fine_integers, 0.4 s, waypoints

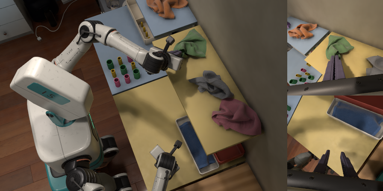R 382 -204 134, 6 36 -93, 39 -87 -31, 38. L 583 103 429, 56 46 -69, 64 -77 0, 2. Base. Camera 267 -600 1515, 9 46 -88, 93 -35 -9
38221,-20434,13416,-27362,-5392,-1919,3842,58270,10264,42929,-25102,-9076,-10760,246,0,0,0

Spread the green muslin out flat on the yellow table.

38224,-20431,13418,-27345,-5416,-1895,3842,57241,10389,45900,-25617,-8503,-10692,535,21,1,-3
